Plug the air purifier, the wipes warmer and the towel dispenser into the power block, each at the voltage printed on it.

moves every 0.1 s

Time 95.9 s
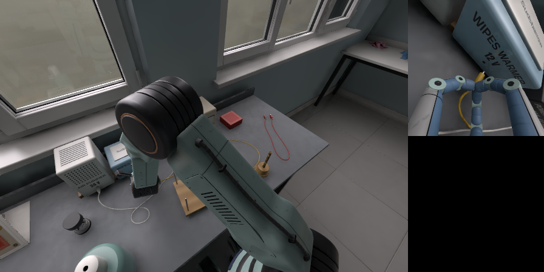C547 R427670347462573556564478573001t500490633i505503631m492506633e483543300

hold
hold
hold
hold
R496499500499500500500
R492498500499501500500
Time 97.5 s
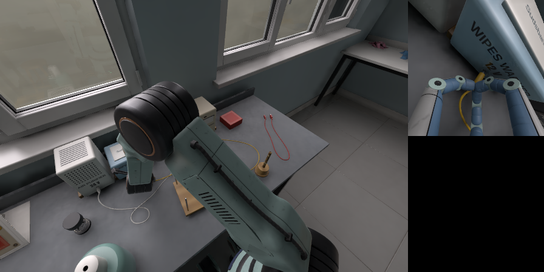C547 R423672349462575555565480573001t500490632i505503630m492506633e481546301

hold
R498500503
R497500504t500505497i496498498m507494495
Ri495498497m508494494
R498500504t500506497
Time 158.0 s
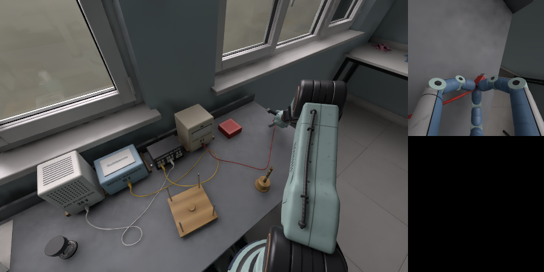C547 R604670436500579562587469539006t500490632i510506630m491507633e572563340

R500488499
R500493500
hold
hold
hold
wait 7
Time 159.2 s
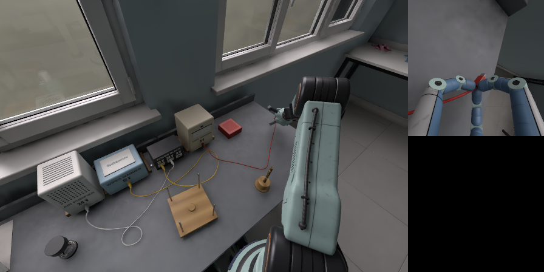C547 R604667436500579561587469539006t500490632i510506630m491507633e572561339

hold
hold
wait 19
R500491500
R499481499
R496472497499500501500
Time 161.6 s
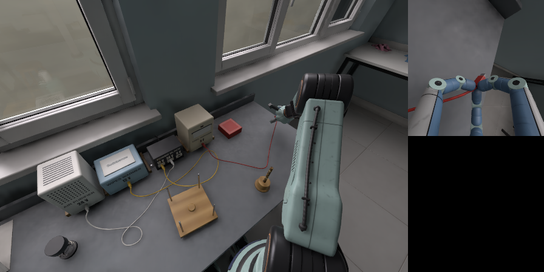C547 R604661436500579561587470539006t500490632i510506630m491507633e571558338

R491470494498499503500
R480478484496498508500
R469488475493498513500
R464495470492498515500t500504497i498499499m506495496
R462500469492498515500t500505497i497498499m506495495
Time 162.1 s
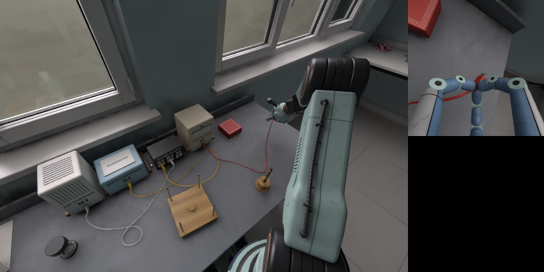C547 R589653424483583553589491544006t500490632i510506630m491507633e567547332

R462503469491498515500m507494495
R462503470491498514500t500506496i496498498
R462503470492498514500m508494494
R462504470492498515500
R462504470492499515500
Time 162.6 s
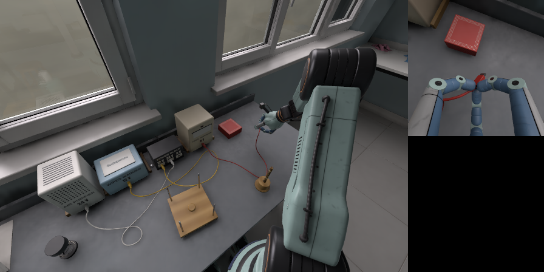C547 R568654407460583539587521546005t500490633i509505629m491506633e563541328

R462504470492499514500
R460504471492498514500
R459504474493499514500
R458504476494499514500
R458504478494499514500
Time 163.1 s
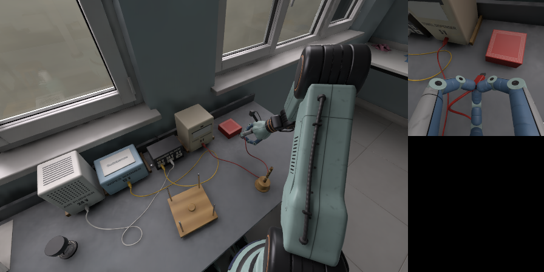C547 R548656393441575529578545543005t500490633i509505629m491506633e559539328

R457504479494499514500
R456503480495500513500
R456503481495500513500
R456503481495500513500t500506496i498499500m507495494
R456503481496500513500i497498499m508494494
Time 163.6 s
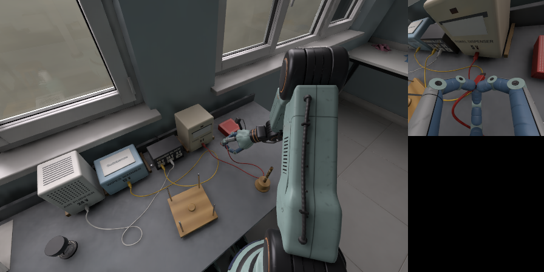C547 R520657381423559522563569537005t500490633i509505629m491507633e553542331

R455503481496500513500i498499500m507495495
R456504481496501512500i497498499m508494494
R456504480496501512500m507494494
R457503481497501512500t500505497i499499500m506495495
R456504481497502512500t500506496i498499500m507494494
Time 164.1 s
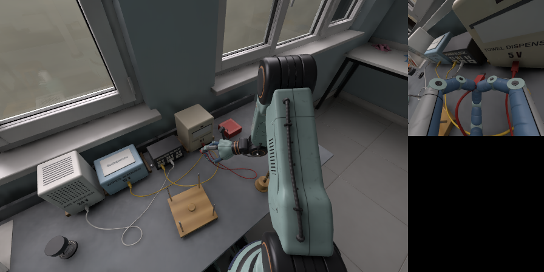C547 R496659370411542520546583530004t500490633i509505629m491507634e543547335

R455505481497502512500t500505497m506495495
R457508482497502512500t500506496m507494494
R462512487498502510500i497498499m508494494
R470517494499502507500t500507495m508494493
R481519502500502504500t500506496m508494494
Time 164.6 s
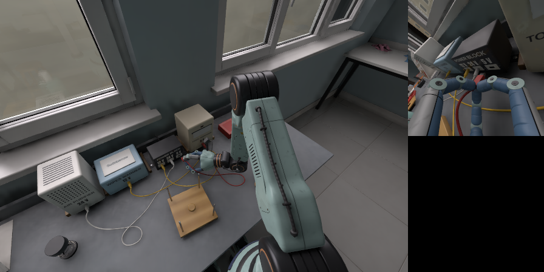C547 R475665364406527522532591525004t500490633i509505629m491507634e530559341

R490517507t500505497i499499500m506495495
R497510505
R500503502
Ri498499500
R500500500
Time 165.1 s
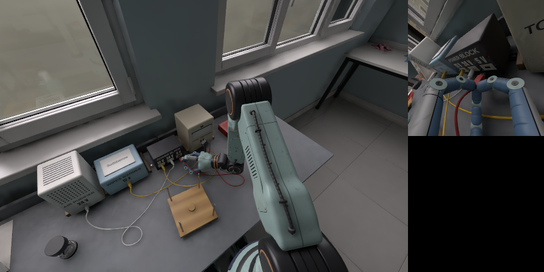C547 R474668365406526522532591525004t500490634i509505630m491507634e528565343

hold
hold
hold
R500499503499501499500
R501497506
R501496507500502499500
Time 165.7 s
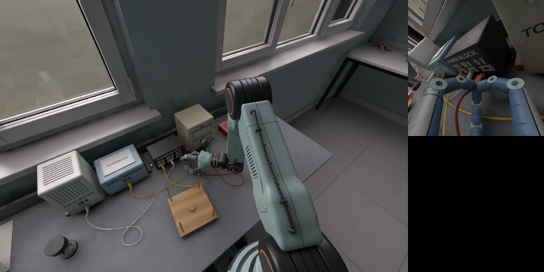C547 R474668367407527523532591524004t500490634i509505630m491507634e528564343

R501497507500502498500
R499499506
R498500504
hold
hold
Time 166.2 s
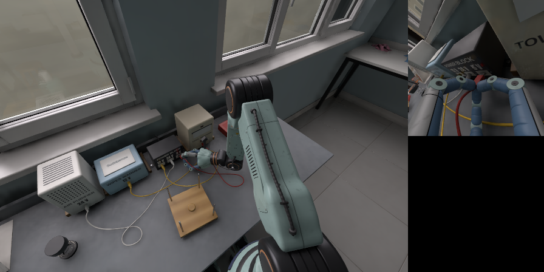C547 R473667369407529525534591523004t500490634i509505630m491507634e528562342

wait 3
R499501500
R498502500
R498502500
R498502500
R498502500
